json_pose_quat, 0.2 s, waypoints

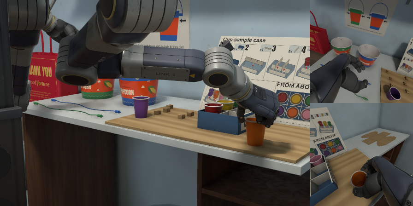R 527 -127 77, 46 47 -75, 71 -70 0, 36, tips 15 11 125, 15 81 126, 6 43 74, -10 40 66, -22 39 59. L 427 497 231, 49 -51 -71, -72 -69 0, 28, tips 15 -25 124, 23 -68 126, 7 -69 125, -10 -40 66, -21 -39 59. Base. Camera -352 -739 319, 65 74 -19, 75 -66 -1
{"right": {"position": [0.527, -0.127, 0.077], "rotation": [0.135, -0.862, -0.363, -0.326], "gripper": 0.036, "thumb": [0.015, 0.011, 0.125], "index": [0.015, 0.081, 0.126], "middle": [0.006, 0.043, 0.074], "ring": [-0.010, 0.040, 0.066], "little": [-0.022, 0.039, 0.059]}, "left": {"position": [0.427, 0.497, 0.231], "rotation": [0.150, 0.850, -0.363, 0.351], "gripper": 0.028, "thumb": [0.015, -0.025, 0.124], "index": [0.023, -0.068, 0.126], "middle": [0.007, -0.069, 0.125], "ring": [-0.010, -0.040, 0.066], "little": [-0.021, -0.039, 0.059]}, "base": [0.000, 0.000, 0.000]}

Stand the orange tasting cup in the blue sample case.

{"right": {"position": [0.526, -0.127, 0.077], "thumb": [0.015, 0.009, 0.125], "index": [0.015, 0.078, 0.126], "middle": [0.006, 0.043, 0.073], "ring": [-0.010, 0.040, 0.064], "little": [-0.021, 0.039, 0.059]}, "left": {"little": [-0.022, -0.039, 0.059]}}
